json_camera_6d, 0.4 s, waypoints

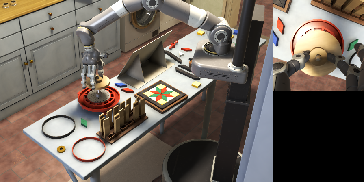R -218 -76 2122, 17 85 49, -43 51 -74, 39, tips 0 -33 176, 30 95 176, 0 29 178, -30 95 176. Base. Camera 2147, 1 -81 -58
{"arm": {"position": [-0.218, -0.076, 2.122], "rotation": [0.886, 0.085, -0.455, -0.430, 0.513, -0.743], "gripper": 0.039, "thumb": [0.000, -0.033, 0.176], "index": [0.030, 0.095, 0.176], "middle": [0.000, 0.029, 0.178], "ring": [-0.030, 0.095, 0.176]}, "base": [0.000, 0.000, 0.000]}

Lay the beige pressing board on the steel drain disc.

{"arm": {"position": [-0.218, -0.026, 2.158], "rotation": [0.887, 0.088, -0.453, -0.430, 0.512, -0.744], "gripper": 0.024, "thumb": [0.000, -0.018, 0.171], "index": [0.030, 0.095, 0.176], "middle": [0.000, 0.005, 0.170], "ring": [-0.030, 0.095, 0.176]}, "base": [0.000, 0.000, 0.000]}
